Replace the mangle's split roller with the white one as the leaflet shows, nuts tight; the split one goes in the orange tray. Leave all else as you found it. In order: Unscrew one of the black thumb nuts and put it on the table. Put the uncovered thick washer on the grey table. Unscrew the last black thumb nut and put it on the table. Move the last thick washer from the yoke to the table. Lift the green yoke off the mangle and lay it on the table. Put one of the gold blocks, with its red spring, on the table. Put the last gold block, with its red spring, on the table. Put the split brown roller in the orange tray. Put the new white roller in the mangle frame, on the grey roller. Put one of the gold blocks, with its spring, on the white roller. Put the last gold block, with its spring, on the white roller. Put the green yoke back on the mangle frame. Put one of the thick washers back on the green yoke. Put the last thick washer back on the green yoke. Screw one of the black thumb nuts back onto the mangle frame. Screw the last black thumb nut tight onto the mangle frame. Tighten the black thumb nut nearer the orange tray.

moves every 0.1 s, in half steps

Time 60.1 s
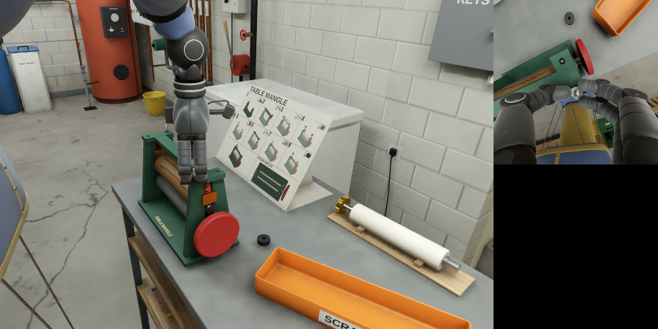C527 R473590411500600500510500400010t500481659i515513661m485515660e480470308

Rm500496501
Rt500501499i500498499m500500499
Rt500505498i500496498m500499498
Rt500507497i500495498m500498498
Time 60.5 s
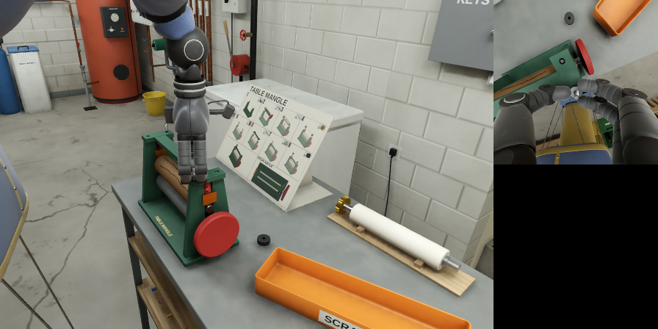C527 R473590411500600500510500400010t500481658i515512660m485514660e480470308

hold
Rt500505498
hold
Rm500496498
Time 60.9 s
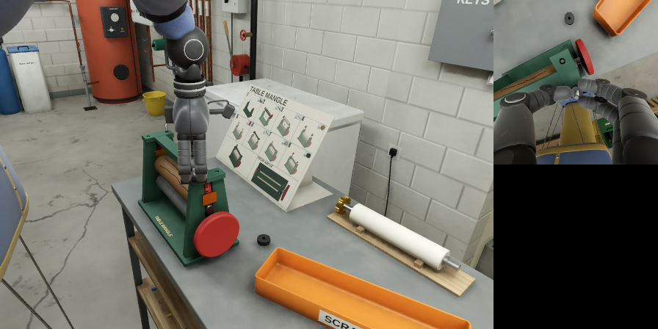C527 R473590411500600500510500400009t500482658i515513661m485515660e480470308

hold
hold
R496488500
R496478500
R498474500
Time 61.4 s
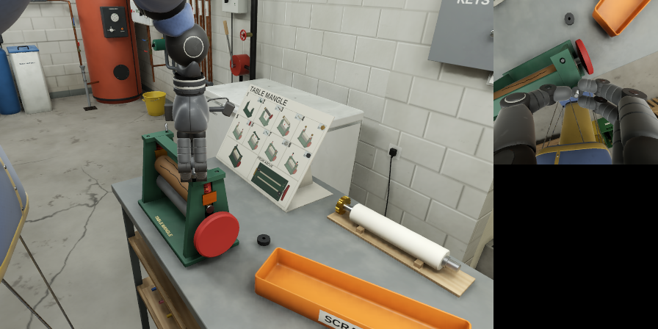C527 R473588411500600500510500400008t500482658i515513661m485514660e480469308

R496474502
R496474502
R498470502
R502460504500502500500
